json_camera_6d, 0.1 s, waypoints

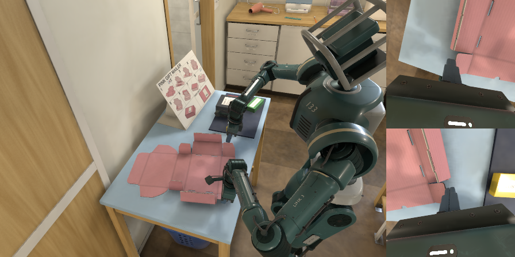R 175 55 1404, -14 75 65, 15 -63 76, 0. L 123 288 1136, -14 72 68, 15 -66 73, 0. Base. Camera 1019, -6 -76 -65
{"right": {"position": [0.175, 0.055, 1.404], "rotation": [-0.978, -0.208, 0.026, 0.154, -0.634, 0.758], "gripper": 0.000}, "left": {"position": [0.123, 0.288, 1.136], "rotation": [-0.979, -0.204, 0.016, 0.150, -0.664, 0.732], "gripper": 0.000}, "base": [0.000, 0.000, 0.000]}

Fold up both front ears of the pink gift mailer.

{"right": {"position": [0.177, 0.068, 1.427], "rotation": [-0.977, -0.211, 0.034, 0.148, -0.549, 0.822], "gripper": 0.005}, "left": {"position": [0.124, 0.314, 1.145], "rotation": [-0.980, -0.201, 0.007, 0.155, -0.734, 0.661], "gripper": 0.000}, "base": [0.000, 0.000, 0.000]}
